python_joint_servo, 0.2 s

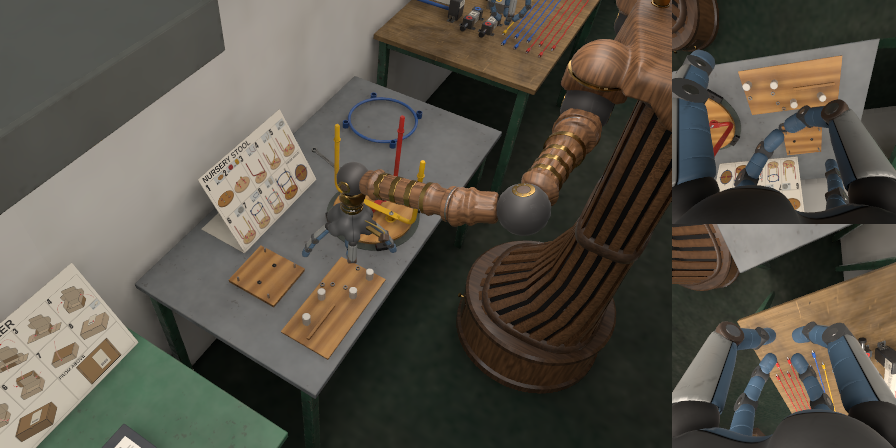R joints 83 87 -82 117 90 -98 98, 539 -485 389, 0 0 -100, 43 -90 0, 40, tips 0 -30 179, 30 0 179, 0 30 179, -29 0 178. L joints 95 94 -105 98 92 -74 -50, 486 716 268, 1 1 -100, -60 80 0, 8, tips 0 14 162, 122 0 174, 0 -14 162, -121 0 174. Torso joints 376. Base. Camera -42 1617 1579, 35 -55 -75, -84 -54 1
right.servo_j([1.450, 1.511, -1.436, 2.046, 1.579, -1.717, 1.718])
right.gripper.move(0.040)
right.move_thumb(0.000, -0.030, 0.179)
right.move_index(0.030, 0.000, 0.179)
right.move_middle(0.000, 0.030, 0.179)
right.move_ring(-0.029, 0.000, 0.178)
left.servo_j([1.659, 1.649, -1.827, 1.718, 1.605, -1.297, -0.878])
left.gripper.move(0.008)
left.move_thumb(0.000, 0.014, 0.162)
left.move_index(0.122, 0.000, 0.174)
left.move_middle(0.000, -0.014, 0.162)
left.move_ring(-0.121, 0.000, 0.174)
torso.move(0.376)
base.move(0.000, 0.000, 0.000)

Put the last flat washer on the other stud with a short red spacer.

right.servo_j([1.450, 1.510, -1.438, 2.046, 1.578, -1.716, 1.717])
right.move_middle(0.000, 0.030, 0.178)
left.servo_j([1.639, 1.688, -1.776, 1.787, 1.645, -1.348, -0.762])
left.gripper.move(0.000)
left.move_thumb(0.000, 0.011, 0.160)
left.move_middle(0.000, -0.009, 0.159)
